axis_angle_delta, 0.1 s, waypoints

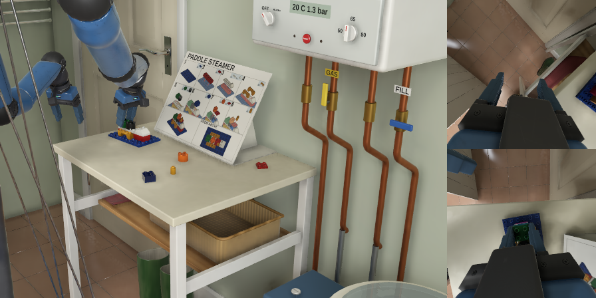R 597 190 51, 5 34 -94, 99 -13 1, 31. L 524 382 44, 32 12 -94, 33 -94 -1, 72. Base. Camera -801 -1161 677, 78 52 -35, 56 -82 2

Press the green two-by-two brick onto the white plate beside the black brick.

right position: -0.2 -0.1 -1.0; rotation: -0.40 0.28 -0.87 0.7; gripper: 0.0
left position: 0.2 0.1 -0.1; rotation: 0.01 0.59 -0.81 0.5
base: 0.0 0.0 0.0
